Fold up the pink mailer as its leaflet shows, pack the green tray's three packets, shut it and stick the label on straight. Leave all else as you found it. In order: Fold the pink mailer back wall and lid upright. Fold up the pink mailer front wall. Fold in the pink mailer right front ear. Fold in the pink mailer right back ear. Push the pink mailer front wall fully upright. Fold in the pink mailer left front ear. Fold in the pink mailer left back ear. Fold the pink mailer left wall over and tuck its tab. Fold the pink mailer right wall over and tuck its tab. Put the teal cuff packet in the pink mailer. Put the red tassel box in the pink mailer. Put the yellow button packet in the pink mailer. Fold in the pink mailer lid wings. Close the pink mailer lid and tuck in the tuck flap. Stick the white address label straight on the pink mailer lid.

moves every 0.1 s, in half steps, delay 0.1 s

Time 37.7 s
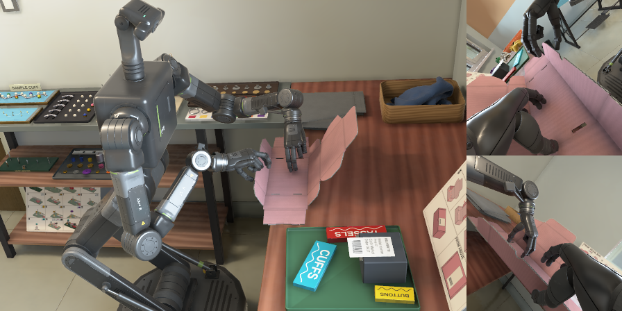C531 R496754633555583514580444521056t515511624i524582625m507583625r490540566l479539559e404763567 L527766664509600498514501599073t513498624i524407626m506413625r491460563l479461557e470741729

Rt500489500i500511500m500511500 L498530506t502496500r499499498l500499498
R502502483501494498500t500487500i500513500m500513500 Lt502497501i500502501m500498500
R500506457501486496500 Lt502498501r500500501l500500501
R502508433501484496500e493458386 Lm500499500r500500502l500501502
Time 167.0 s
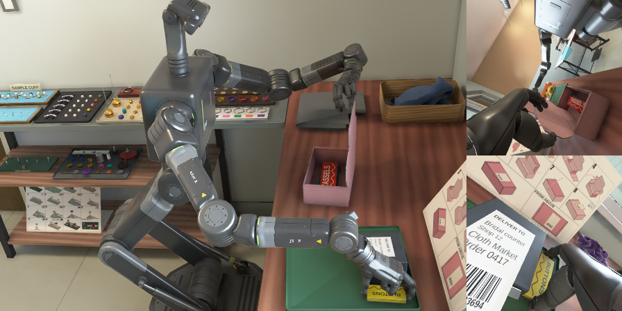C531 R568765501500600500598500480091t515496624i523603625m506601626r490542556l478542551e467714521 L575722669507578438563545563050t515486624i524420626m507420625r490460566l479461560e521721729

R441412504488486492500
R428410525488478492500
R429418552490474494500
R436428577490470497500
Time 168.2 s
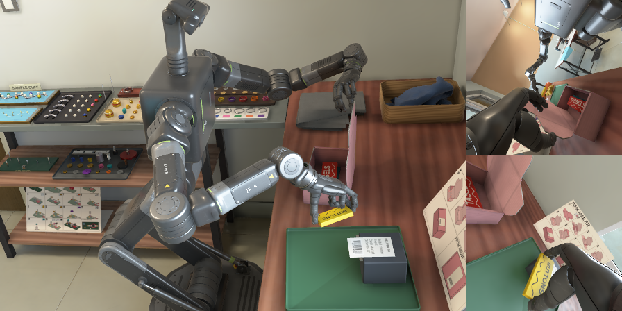C531 R541731544512599488594493532091t515496624i523603625m506601626r490542556l478542551e442698509 L575722669507578438563545563050t515486624i524420626m507420625r490460566l479461560e521721729

R491498621502474504500
R495504622502476504500
R498510619502476504500
R503514616502476504500
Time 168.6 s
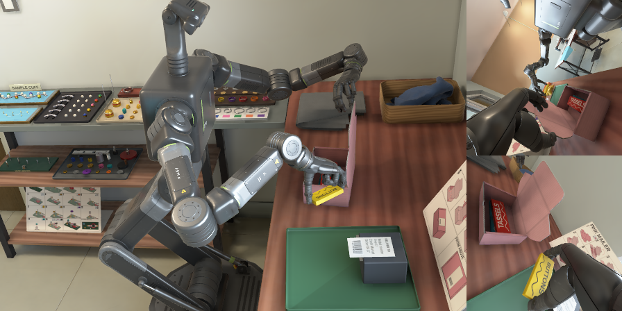C531 R540731569511599491587495549091t515496624i523603625m506601626r490542556l478542551e454705513 L575722669507578438563545563050t515486624i524420626m507420625r490460566l479461560e521721729

R507518617503478505500
R510524617503478505500
R514528615503480505500
R518534613503480505500
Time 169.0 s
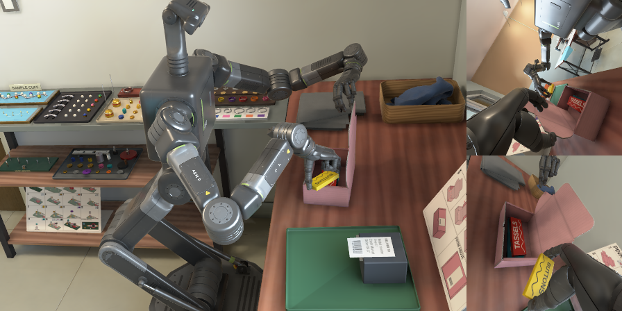C531 R542736592508599494579497562091t515496624i523603625m506601626r490542556l478542551e470714522 L575722670507578438563545563050t515486624i524420626m507420625r490460566l479461560e521721729

R522538609505482507500
R526544604505484507500
R530544600506486505500
R529542589505488504500
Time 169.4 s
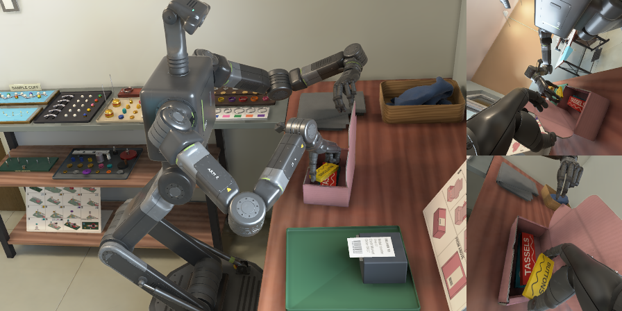C531 R547745614503600497571499571091t515496624i523603625m506601626r490542556l478542551e484721536 L575722670507578438563545563050t515486624i524420626m507420625r490460566l479461560e521721729

R525540572505490504500
R519536551503492503500e524510542
R513534535
R507530516502498501500
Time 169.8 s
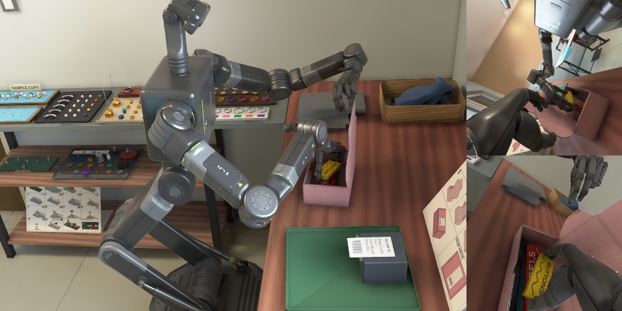C531 R552752627500600500566500575091t515496624i523603625m506601626r490542556l478542551e492726548 L575722670507578438563545563050t515486624i524420626m507420625r490460566l479461560e521721729

R500530506
R498518499
hold
hold
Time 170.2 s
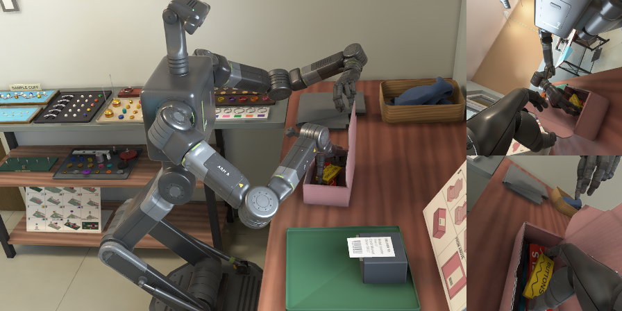C531 R553758630500600500565500576091t515496624i523603625m506602626r490542556l478542551e492728550 L575722670507578438563545563050t515486624i524420626m507420625r490460566l479461560e521721729

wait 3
R498498496
R497498495
hold
hold
